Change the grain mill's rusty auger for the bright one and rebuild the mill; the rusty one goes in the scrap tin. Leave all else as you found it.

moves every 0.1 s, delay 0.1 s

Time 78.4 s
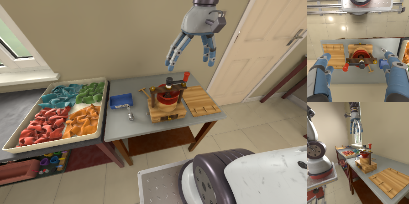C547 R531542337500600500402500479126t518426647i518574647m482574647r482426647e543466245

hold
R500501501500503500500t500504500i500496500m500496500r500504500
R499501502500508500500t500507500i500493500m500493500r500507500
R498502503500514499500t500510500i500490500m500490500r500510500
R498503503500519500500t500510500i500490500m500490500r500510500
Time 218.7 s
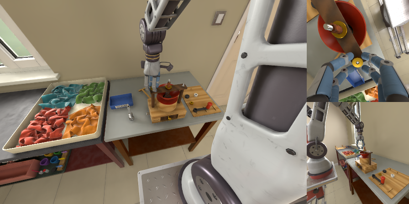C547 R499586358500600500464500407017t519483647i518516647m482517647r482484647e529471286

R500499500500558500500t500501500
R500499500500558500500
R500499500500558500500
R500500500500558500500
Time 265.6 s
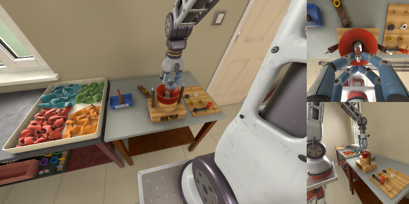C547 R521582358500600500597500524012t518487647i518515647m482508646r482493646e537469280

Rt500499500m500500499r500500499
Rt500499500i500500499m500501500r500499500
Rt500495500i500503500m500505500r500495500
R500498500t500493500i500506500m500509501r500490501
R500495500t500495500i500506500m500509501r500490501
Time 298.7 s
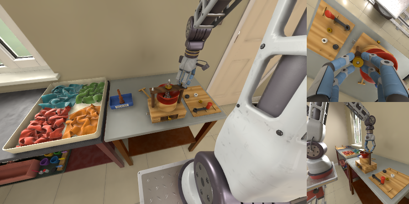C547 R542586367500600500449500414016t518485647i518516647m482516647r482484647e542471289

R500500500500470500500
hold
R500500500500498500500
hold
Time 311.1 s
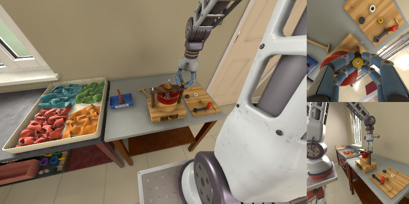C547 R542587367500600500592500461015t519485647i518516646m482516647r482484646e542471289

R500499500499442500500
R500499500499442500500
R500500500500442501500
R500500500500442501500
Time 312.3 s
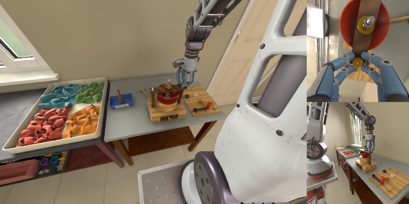C547 R542586367500600500440500580015t519485647i518516647m482516647r482484646e542471289

R500500500500442500500
R500500500500443500500
R500500500499442500500
R500500500499442500500
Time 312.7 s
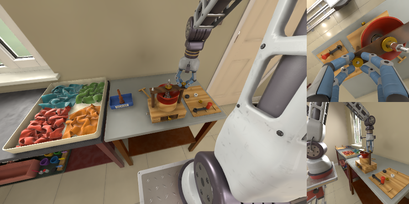C547 R542586367500600500400500510015t519485647i518516647m482516647r482485646e542471289

R500500500500442500500
R500501500500442500500
R500501500500442500500
R500501500500443500500
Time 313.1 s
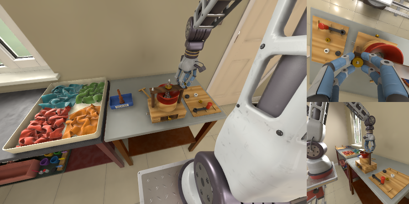C547 R542586367500600500419500441015t519485647i518516647m482516647r482485646e542471289

R500501500500446500500
R500501500500452500500
R500501500500470500500
R500500500500488500500
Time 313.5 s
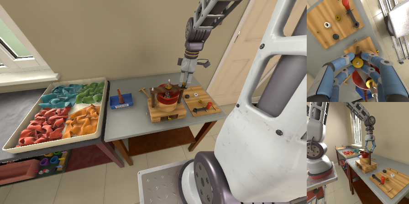C547 R542587367500600500481500402015t519485647i518516647m482516647r482485646e542471289

hold
hold
R500500500500503500500t500503500i500498500m500498500r500501500
R500500500500505500500t500506500i500495500m500495500r500504500
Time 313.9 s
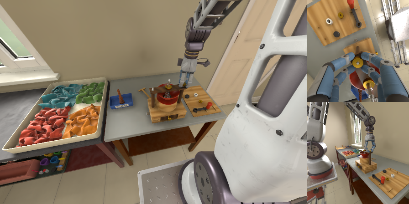C547 R542587367500600500482500402014t519485647i518515647m482516647r482485646e542471289

R500500500500511500500m500495500
R500500500500519500500t500506500i500495500m500495500r500505500
R500500500500534500500t500506500i500495500m500494500r500505500
R500500500500548500500i500495500r500505500
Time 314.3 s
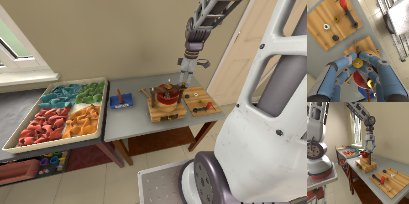C547 R542587367500600500462500407003t519492647i518510647m482511647r482489646e542471289

R500500500500556500500i500495500m500494500r500505500
R500500500500558500500t500503499i500499500m500498499r500501500
R500500500500558500500t499508496i500492496m500491495r500507496
R500501500500558500500t499513493i500485492m500484491r500514492
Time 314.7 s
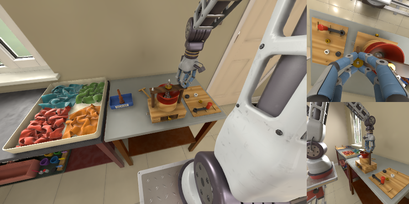C547 R542587367500600500407500462000t519493648i518508647m482508647r482492647e542471289

R500500500500558500500t500516491i500481489m500480489r500518490
R500500500500558500500t500515492i500481490r500517491
R500500500500558500500
R500499500500558500500
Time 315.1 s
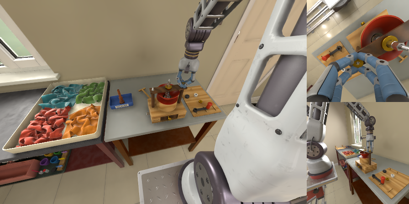C547 R542587367500600500415500552000t519495646i518506646m482506646r482495645e542471290

R500499500500558500500
R500500500500558500500
R500500500500558500500
R500499500500558499500
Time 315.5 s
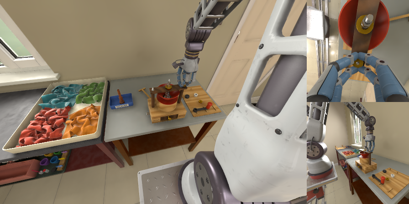C547 R542587367500600500471500596000t519495646i518506646m482506646r482495645e542471290

R500499500500558499500
R500500500501558500500
R500500500501558500500
R500499500500558500500
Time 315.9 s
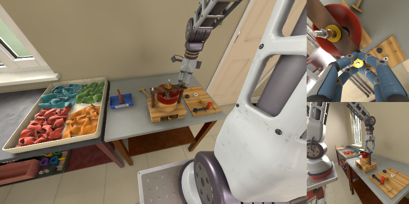C547 R542587367500600500551500586000t519495646i518506646m482506646r482495645e542471290

R500500500500558500500
R500500500500559500500
R500499500500559500500
R500499500500558499500r500514493
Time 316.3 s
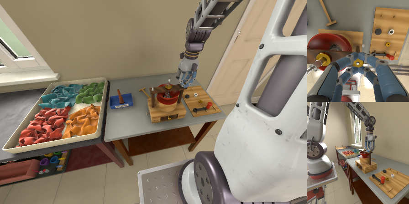C547 R542587367499600500600501509000t519495646i518506646m482504645r482497644e542471290

R500499500500558499500
R500500500500558500500
R500500500500558500500
R500499500500557500500
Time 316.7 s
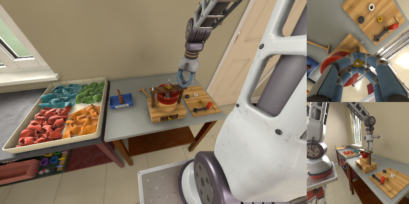C547 R542587367500600500573500432000t519495646i518506646m482504645r482497644e542471290

R500500500500554500500
R500500500500548500500
R500500500500530499500t499512494i500485492m500486493r500511494
R500499500500512499500t499510495i500487494m500489495r500508496
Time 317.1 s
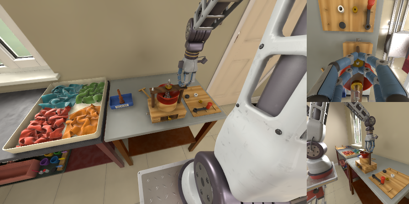C547 R542587367500600500520500402000t519495646i518506646m482504645r482497644e542471290

hold
Rt499511495
Ri500487494
R501500500500498500500t499506497i500492496m500494497r500504498
R501500500500495500500t499496499i500502499m500504500r500494501
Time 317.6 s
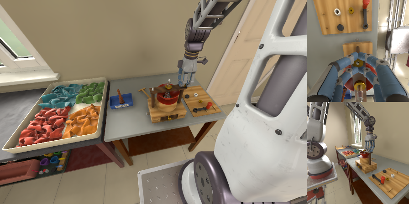C547 R542587367500600500516500401000t519495647i518506646m482504645r482497644e542471289

R500500500500489500500t499490500i500508500m500511501r500488502
R500500500500482500500t499490501i500509501m500513502r500487503
R500499500500466501500t500491500i500509501m500512501r500489502
R500499500500451501500t500497500i500504501m500505501r500496501
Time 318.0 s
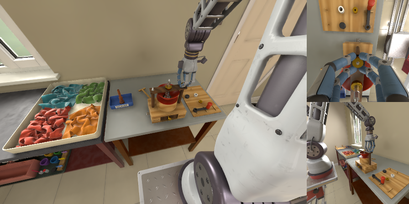C547 R542587367500600500531500405009t518487647i518512646m482512646r482488646e542471290

R500499500500444500500i500501500m500501500
R500499500500442500500t500501500r500501500
R500499500500442500500m500499500
R500499500500442500500
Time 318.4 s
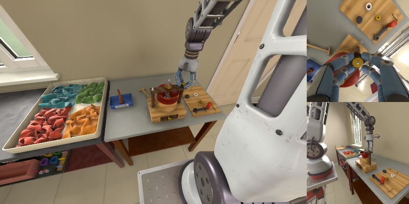C547 R542587367500600500588500452016t518484647i518516647m482516647r482484647e542471289

R500499500500442500500
R500500500500442500500
R500500500500442500500
R500500500499442500500
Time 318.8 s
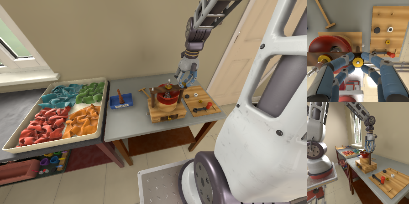C547 R542587367500600500595500532016t518484647i518516646m482516647r482484647e542471289

R500500500499442500500
R500500501500442500500
R500500500500442500500
R500500500500442500500
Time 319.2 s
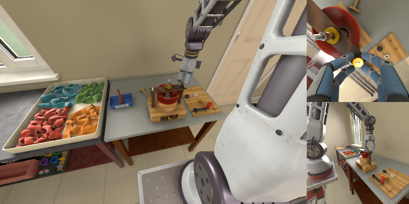C547 R542587367500600500539500592016t518484647i518516646m482516647r482484647e542471289

R500500500500442500500
R500500500499442500500
R500500500499442500500
R500500500500442501500
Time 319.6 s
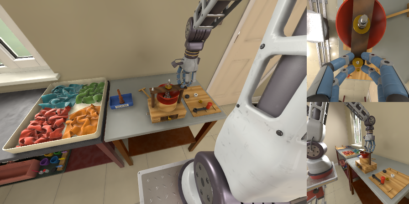C547 R542587367500600500458500591016t518484647i518516646m482516647r482484647e542471289

R500500500500443501500
R500501500500443500500
R500501500500442500500
R500501500500442500500
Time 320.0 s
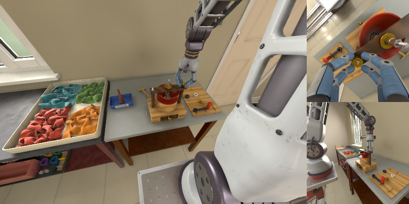C547 R542587367500600500405500531016t518484647i518516646m482516647r482484647e542471289

R500501500500443500500
R500501500500448500500
R500500500500467500500
R500500500500487500500
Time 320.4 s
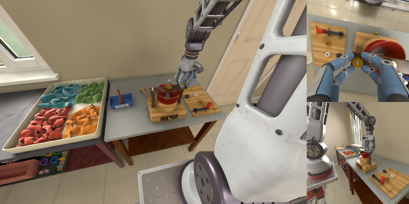C547 R542587367500600500412500453016t518484647i518516646m482516647r482484647e542471289

hold
hold
R500500500500502500500t500502500i500499500m500498500r500502500
R500500500500505500500t500505500i500495500m500495500r500505500
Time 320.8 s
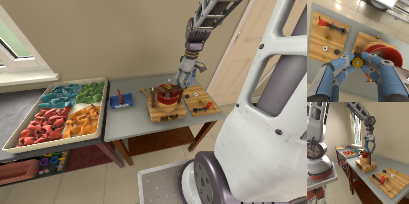C547 R542587367500600500418500443016t518484647i518516646m482516647r482484647e542471289

R500500500500511500500m500495500r500505500
R500500500500519500500t500505500i500495500m500495500r500506500
R500500500500534500500t500505500i500495500m500495500r500506500
R500500500500548500500t500500499i500495500m500495500r500506500
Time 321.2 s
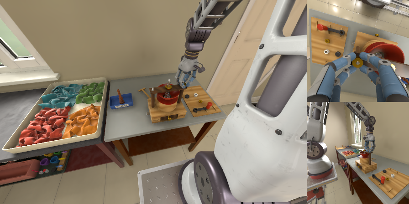C547 R542587367500600500410500456007t518489647i518512647m482511647r482489647e542471289

R500500500500556500500t500498500i500495500m500494500r500505500
R500500500500558500500t500501499i500499499m500499499r500502499
R500500500500558500500t500507498i500493497m500492496r500508496
R500500500500558500500t500513496i500486493m500485492r500515492
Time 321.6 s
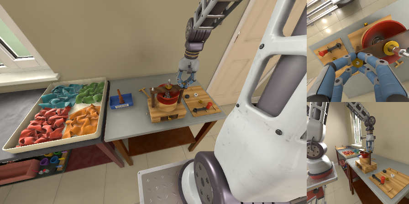C547 R542587367500600500404500529002t518489646i518507647m482508647r482494647e542471289

R500500500500558500500t500514494i500482490m500480489r500519489
R500500500500558500500m500481490
R500500500500558500500t500512494i500483491m500481490
R500500500500558500500
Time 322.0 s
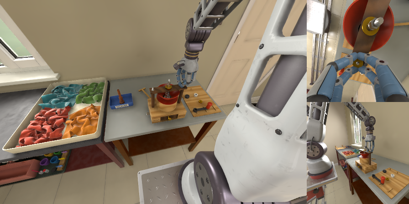C547 R542587367500600500467500594000t519494646i518505645m482507646r482496646e542471290

R500500500500558500500
R500499500500558500500
R500499500500558500500
R500500500500558500500
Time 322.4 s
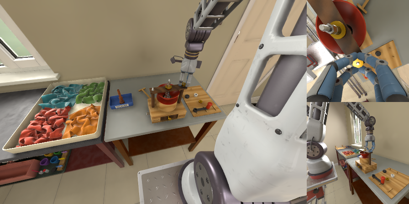C547 R542587367500600500538500592000t519494646i518505645m482507646r482496646e542471290

R500500500500558499500
R500500500500558499500
R500500500500558500500t500511495i500485493m500483492r500516492
R500499500501559500500t500508496i500489495m500486494r500513494
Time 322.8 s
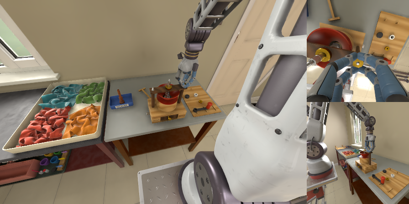C547 R542587367500600500597500524000t519494646i518505645m482507646r482496646e542471290

R500499500500559500500
R500500500500556500500
R500500500500543500500
R500500500500529499500t499510495i500489494m500484492
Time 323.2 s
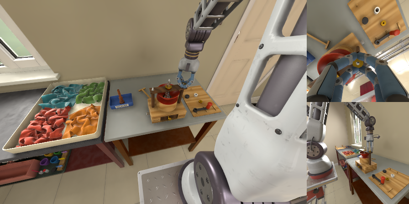C547 R542587367500600500584500446000t519493646i518504645m482508647r482496646e542471290

R500500500500515500500t499511495i500487493m500482491r500515492
Rt499513494i500485492m500481490r500516491
R500500500500501500500m500479490r500517491
Ri500485492
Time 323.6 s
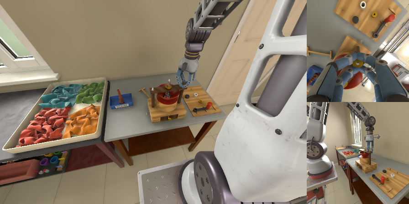C547 R542587367500600500573500432000t519493646i518503645m482508647r482497645e542471290

hold
Rm500480490r500516491
Rt500508496i500492495m500486493r500509494
Rt500498499i500504500m500499498r500496499
Rt500491501i500512502m500508500r500487501
Rt500491501i500513502m500509500r500486502
Ri500515503r500485503
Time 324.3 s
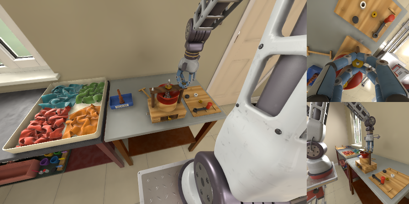C547 R542588367500600500573500432003t519487646i518506645m482512646r482494644e542471290

R500500500i500511501r500489501
Ri500503500r500497500
Rr500501500
Rt500498500i500499500m500502500r500501500
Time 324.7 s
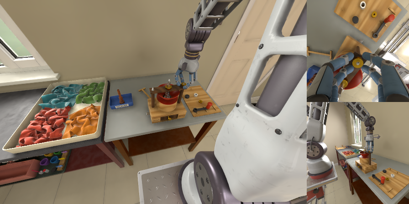C547 R542587367500600500573500432020t519483647i518518647m482517646r482482647e542471290

R500496500t500495500i500504500m500505500r500496500
R500491500t500494500i500505500m500505500r500495500
R500485500500499500500m500504500
R500483500500497500500
R501483501500490500500
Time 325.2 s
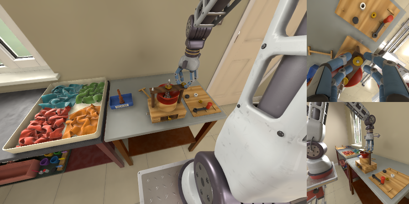C547 R542583367500600500574500432030t519477647i518523647m482522647r482478647e542470287

R503485502500481500500
R507489503500471500500
R511494503500463500500
R515500505500457500500
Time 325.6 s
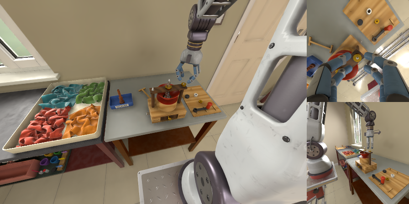C547 R543578368500600500588500453030t519477647i518523647m482523647r482477647e542470285

R517505506500454500500
R520510507500453500500
R522514507500452500500
R523518507499452500500
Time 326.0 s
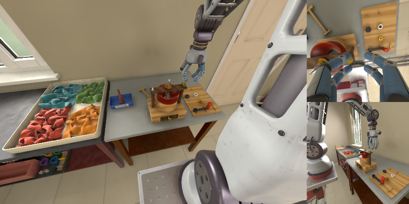C547 R552580370500600500597500523031t519477647i518523647m482523647r482477647e545471290

R524520508500452500500
R525522508500452500500
R526524508500451500500
R526526509500451500500
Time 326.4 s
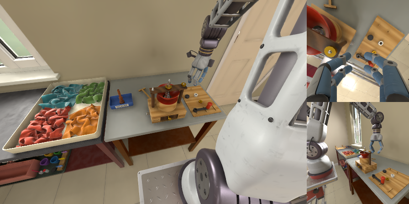C547 R561587373500600500567500575031t519477647i518523647m482523647r482477647e548474295

R526526509500452500500
R525526508500452500500
R524527507501452500500
R523528507501452500500
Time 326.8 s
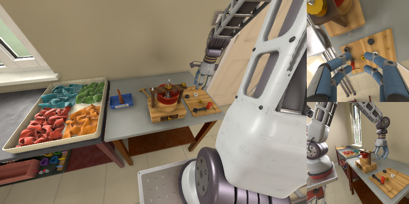C547 R573600377499600499494500600031t519477647i518523647m482523647r482477647e555480307

R521529507500452500500
R519530507500451499500
R518530506500451500500
R516530505500452500500
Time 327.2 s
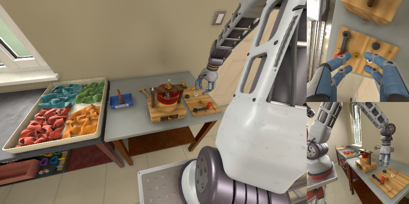C547 R581612380500600500432500573031t519477647i518523647m482523647r482477647e561486316

R513530504500454500500
R510528503501458500500
R507525502501464500500
R504519501500473500500
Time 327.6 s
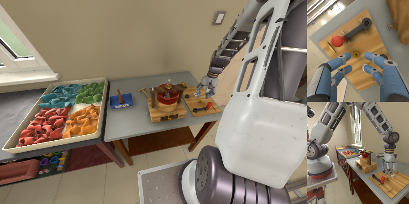C547 R586623382500600500403500525031t519477647i518523647m482523647r482477647e565492321

R501514500500481500500
R501508500500489500500
R500504500500495499500
R500501500500498499500
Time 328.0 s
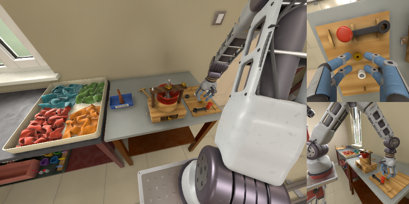C547 R588629382500600500400500494031t519477647i518523647m482523647r482477647e567495325

hold
R500500500
hold
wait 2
R500504500t500504500i500497500m500497500r500504500
